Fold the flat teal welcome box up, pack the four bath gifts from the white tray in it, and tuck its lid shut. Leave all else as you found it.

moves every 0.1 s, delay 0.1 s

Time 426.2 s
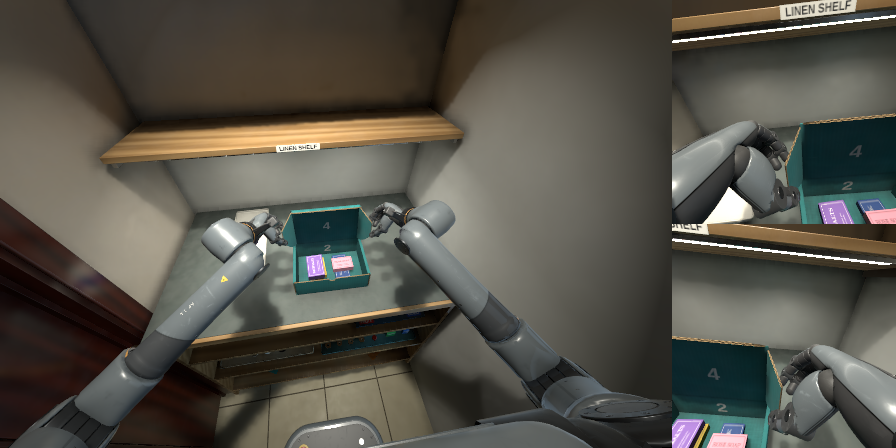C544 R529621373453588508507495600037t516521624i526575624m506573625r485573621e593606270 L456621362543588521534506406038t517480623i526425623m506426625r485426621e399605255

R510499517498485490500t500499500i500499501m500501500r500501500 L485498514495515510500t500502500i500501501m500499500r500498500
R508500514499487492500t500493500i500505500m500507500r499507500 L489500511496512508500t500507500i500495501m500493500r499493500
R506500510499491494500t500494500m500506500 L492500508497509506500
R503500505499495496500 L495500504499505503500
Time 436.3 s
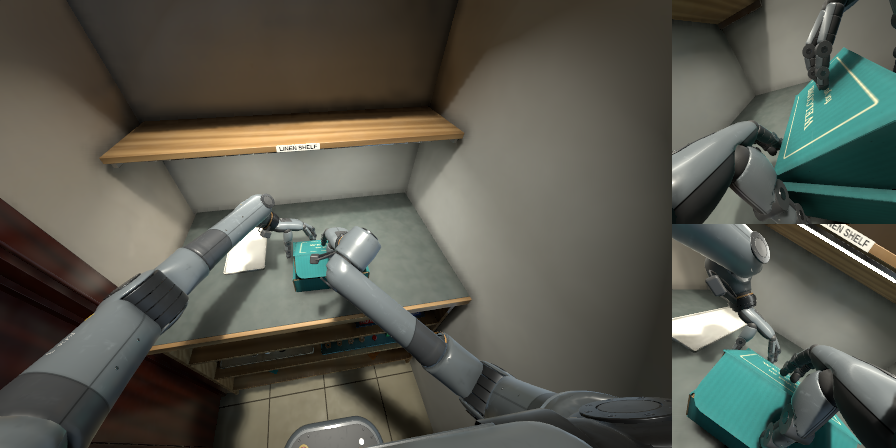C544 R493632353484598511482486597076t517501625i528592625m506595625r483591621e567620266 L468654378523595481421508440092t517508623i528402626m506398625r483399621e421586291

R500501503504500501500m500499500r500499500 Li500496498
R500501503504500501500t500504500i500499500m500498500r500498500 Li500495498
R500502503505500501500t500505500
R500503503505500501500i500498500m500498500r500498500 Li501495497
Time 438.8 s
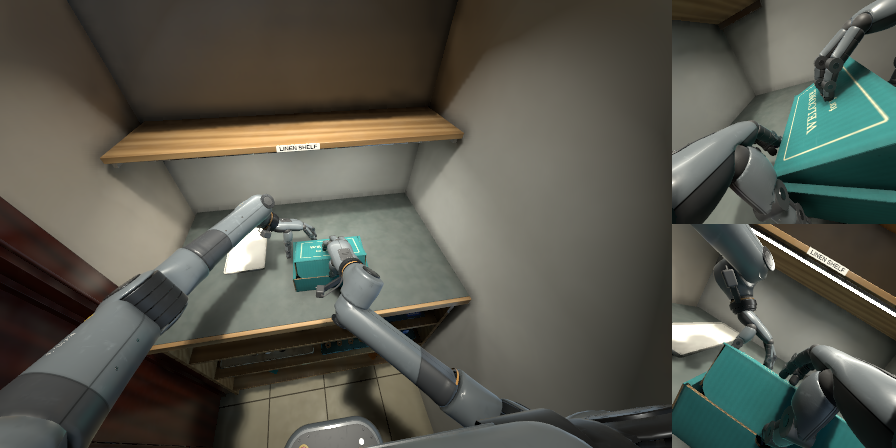C543 R494640354478590538483459589063t518507624i527586625m506588624r484588621e572622253 L468654378523595481421508439094t517508623i529398625m506398625r483399621e421586291

R501507500 Li500504500
hold
R501505500
hold
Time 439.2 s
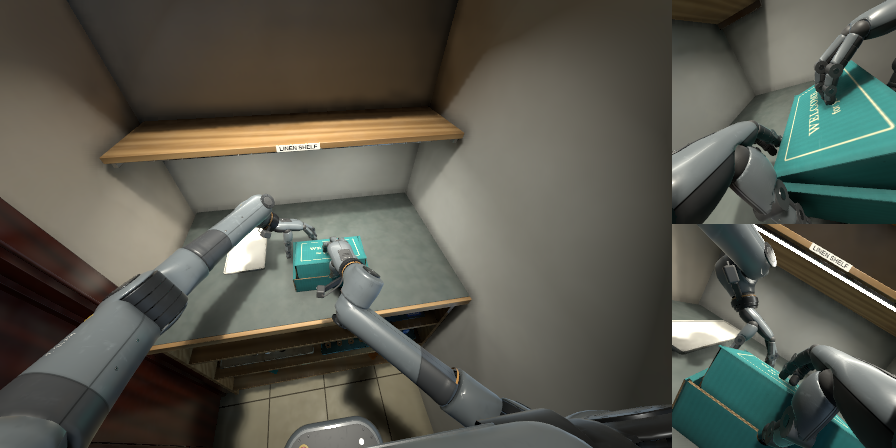C544 R494641354479591536482460590063t517507624i527585625m506588624r484586621e572622252 L468655378523595481421508439093t517508623i529399624m506398625r483399621e421586291

hold
R501504500498500500500 L499499500
R501504499496500500500 L498490501i500503501
R501503498495500499500 L496479503
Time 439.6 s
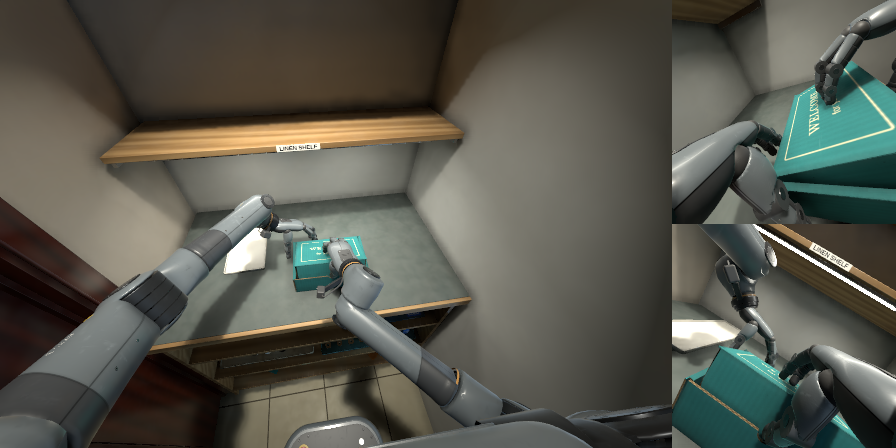C544 R494642353478591536482460590062t517508624i527585625m506588624r484586621e572622252 L467654378523595481421507440093t517508623i529399624m506398625r483399621e420586291

R501503495493500498500t501505500 L494467503i500501501
R502504493491500498500 L490459502i500499500
R502504491490500498500 L484457495i500497500e472488494
R501504491489500498500t500501500r500499500 L480461488e467488489
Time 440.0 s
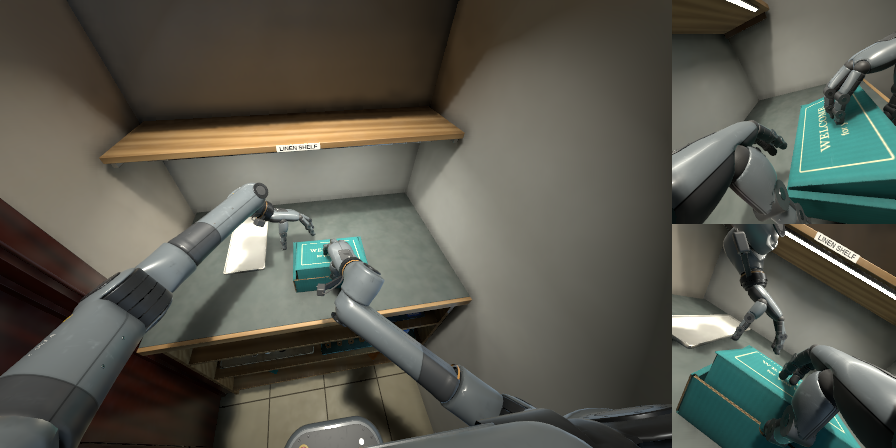C544 R495643351480594527481470593058t517512624i527585625m506589625r484587621e573622254 L464639378523595481420507440092t517508623i528401625m506398625r483399621e411582289

R500506493489500498500t500499500 L482470486
R500508495490500498500t500496500i500502500m500498500r500501500 L486479489499500499500
R500509497492500498500t499494500i500503500 L493490495
R501509499494500499500t500494500r500502500 L498497499
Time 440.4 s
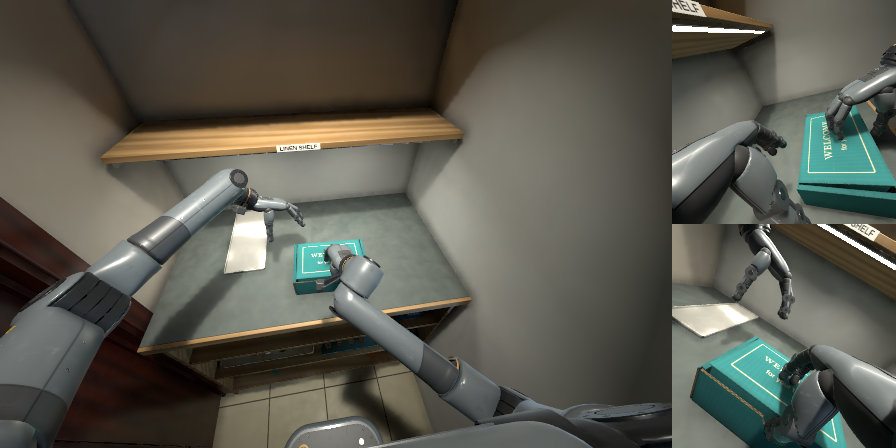C544 R495645348483598513481484597060t517511624i527585625m506589625r484586621e572622258 L457627374524595481421508440094t517508623i529398625m506398625r483399621e403579285

R501507500t500496500r500501500
R501505499m500497500
R501506499
Rm500496501 L500500501
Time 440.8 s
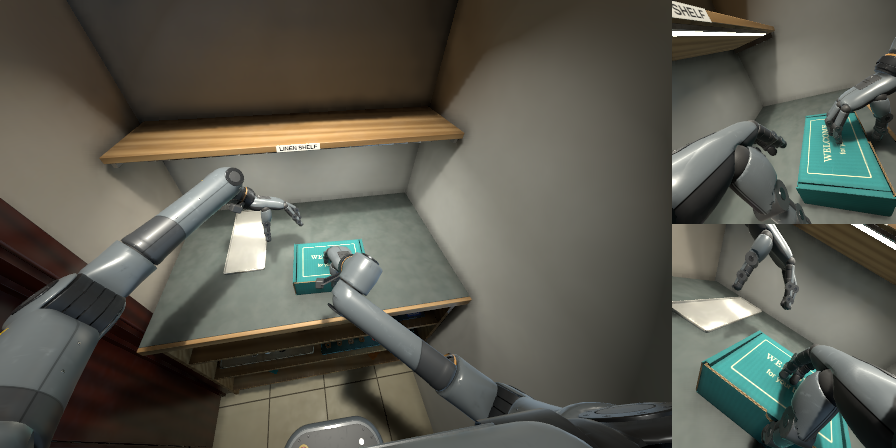C544 R495647348484598510480486597066t517506624i527587625m506590624r484588621e572622258 L457627373524595481421508440094t517508623i529399625m506398625r483399621e402579285

R501505500m500495501
hold
R501504500t500496500i500504500m500499501r500504500
R502495500t500490500i501510500m500506501r499510500
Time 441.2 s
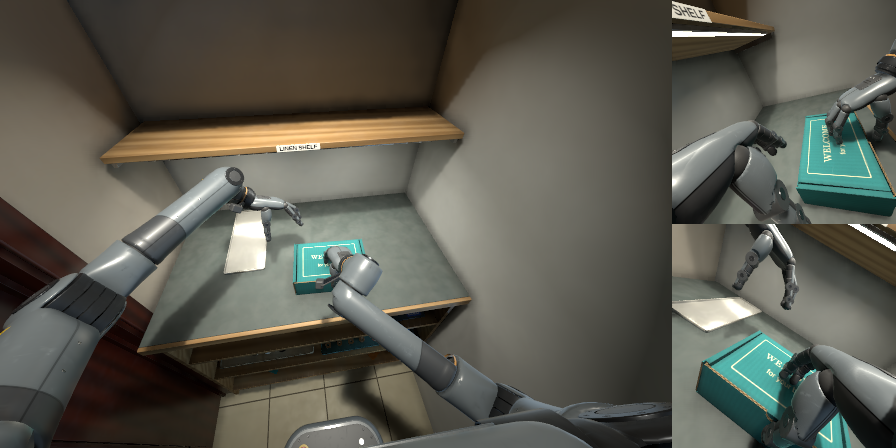C544 R495647348484598511480486597066t517506624i527587625m506590624r484588621e572622258 L457627374524595481420508440094t517508623i529399625m506398625r483399621e403579285

R504484500t500486500i501511500m500512501r499511500
R508470504i501508500m500512500r499510500
R514462507i501506499
R522461511i500503500m500502499r500503500
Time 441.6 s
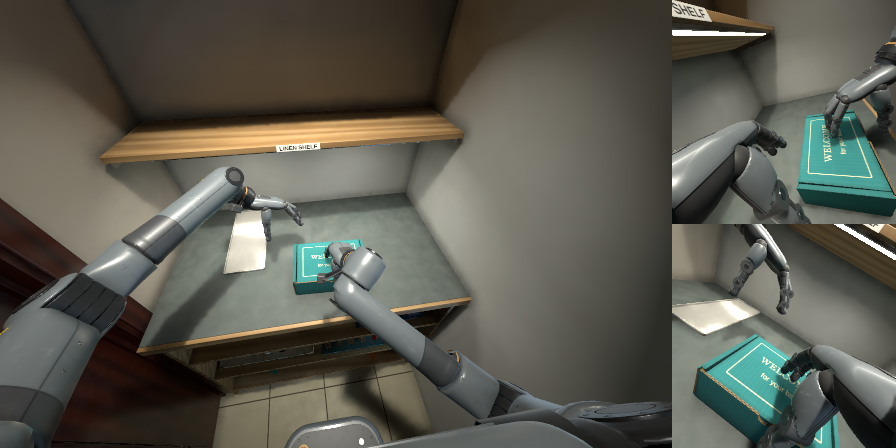C544 R498638348484598509481487597091t517492623i528599625m506601625r483600621e573620261 L457627373524595480420508440094t517508623i529399625m506398625r483399621e403579285

R528465513
R525473512
R518481510
R510490505
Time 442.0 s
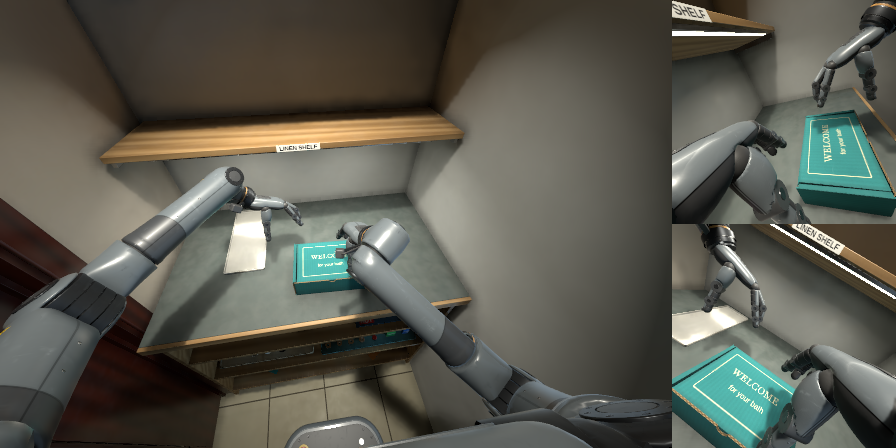C544 R508625353483598509481488597094t517492623i529602625m506602625r483601621e577618265 L457627373524595481420508440094t517508623i529399625m506398625r483399621e402579285

hold
hold
hold
hold
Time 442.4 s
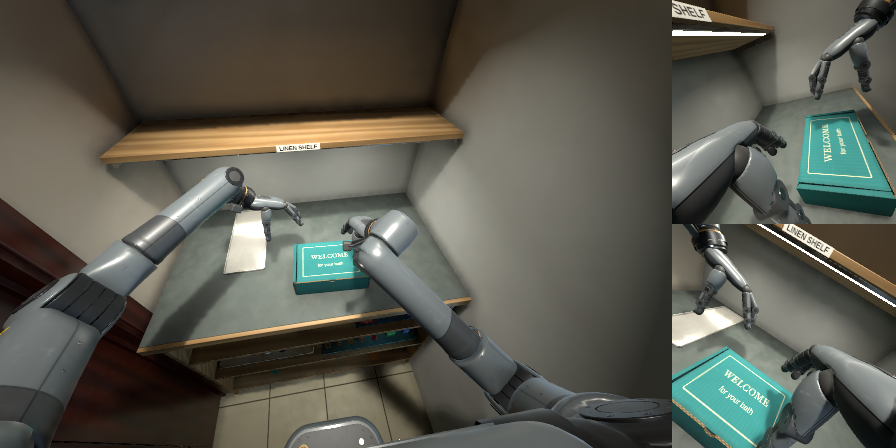C544 R510623354484598509481488597093t517492623i529601625m506602624r483601621e577618265 L457627373524595481421508440094t517508623i529399625m506398625r483399621e403579285

hold
hold
hold
hold
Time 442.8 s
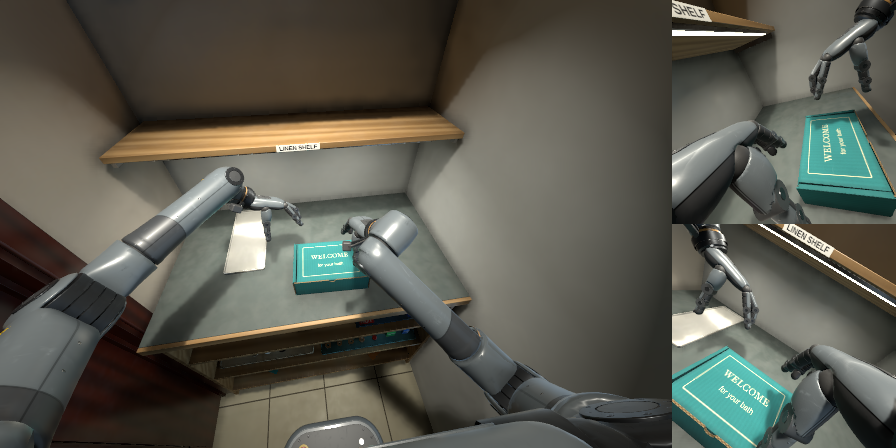C544 R510623354484598509481488597093t517492623i529601625m506602624r483601621e577618265 L457627373524595481420508440094t517508623i529399625m506398625r483399621e402579285

hold
hold
hold
hold
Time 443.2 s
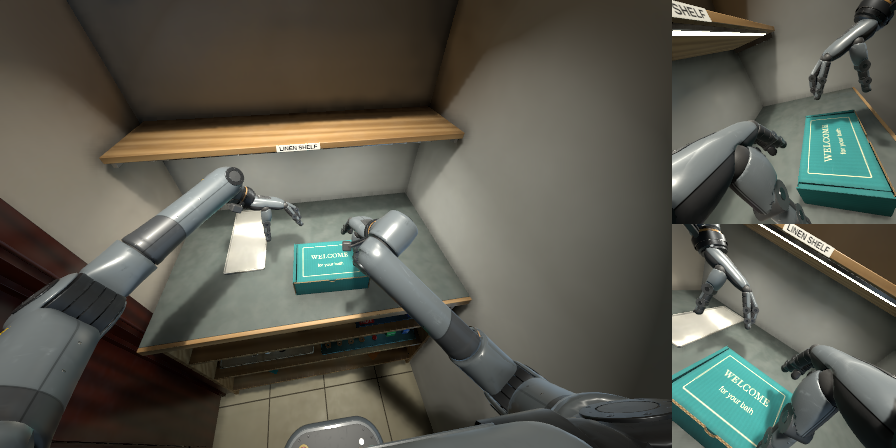C544 R510623354484598509481488597093t517492623i529601625m506602624r483601621e577618265 L457627373524595481420508440094t517508623i529399625m506398625r483399621e403579285

done
